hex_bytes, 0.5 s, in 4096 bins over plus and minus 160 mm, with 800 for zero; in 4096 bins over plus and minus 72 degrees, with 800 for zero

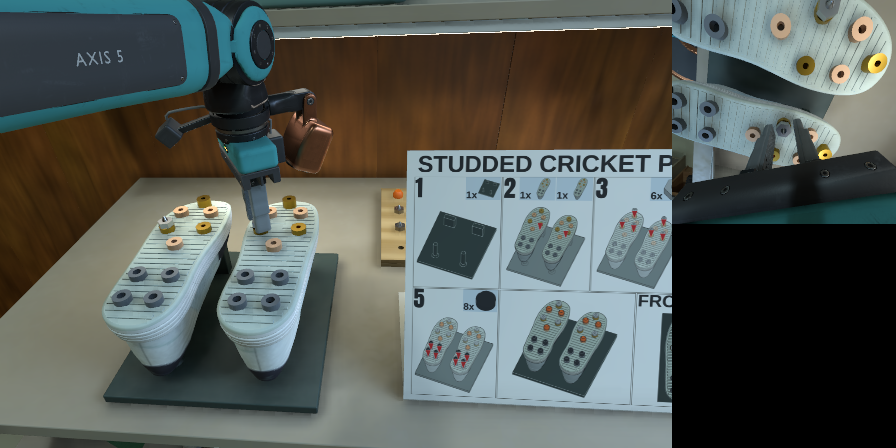R -121 314 498, 0 100 0, -44 0 90, 26. Base. Camera 478, -3 55 83, 100 5 0

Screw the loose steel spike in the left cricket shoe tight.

8007FC802807806193C2C800800800
